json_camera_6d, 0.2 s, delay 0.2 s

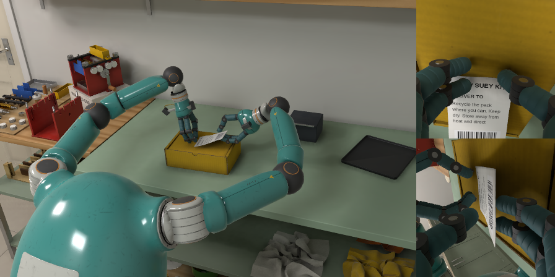R 54 -19 1682, -76 35 55, 54 81 23, 15, tips 0 -16 145, 12 18 147, -12 15 147. L -53 -8 1738, 30 90 33, 30 -41 86, 24, tips 0 20 145, 12 -21 146, -12 -21 146. Base. Camera 942, -7 -87 -49
{"right": {"position": [0.054, -0.019, 1.682], "rotation": [0.366, -0.472, 0.802, 0.543, 0.808, 0.228], "gripper": 0.015, "thumb": [0.000, -0.016, 0.145], "index": [0.012, 0.018, 0.147], "middle": [-0.012, 0.015, 0.147]}, "left": {"position": [-0.053, -0.008, 1.738], "rotation": [-0.907, 0.160, 0.390, 0.297, -0.413, 0.861], "gripper": 0.024, "thumb": [0.000, 0.020, 0.145], "index": [0.012, -0.021, 0.146], "middle": [-0.012, -0.021, 0.146]}, "base": [0.000, 0.000, 0.000]}

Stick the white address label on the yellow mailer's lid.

{"right": {"position": [0.094, -0.027, 1.653], "rotation": [0.539, -0.280, 0.794, 0.450, 0.893, 0.010], "gripper": 0.013, "thumb": [0.000, -0.016, 0.146], "index": [0.012, 0.016, 0.147], "middle": [-0.012, 0.014, 0.147]}, "left": {"position": [-0.052, -0.001, 1.741], "rotation": [-0.911, 0.156, 0.381, 0.295, -0.400, 0.868], "gripper": 0.033, "thumb": [0.000, 0.029, 0.147], "index": [0.012, -0.022, 0.146], "middle": [-0.012, -0.022, 0.146]}, "base": [0.000, 0.000, 0.000]}
